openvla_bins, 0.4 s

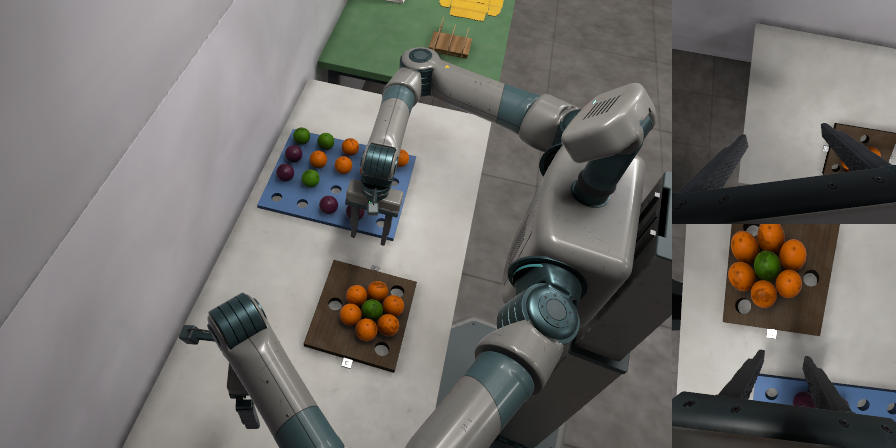R 85 29 1429, -4 64 76, -96 -25 15, 67. L -149 295 1023, -2 58 81, -2 -81 58, 128. Camera 2079, 2 -58 -81

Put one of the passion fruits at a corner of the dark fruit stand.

113 79 173 138 130 126 134 128 128 128 128 128 128 255
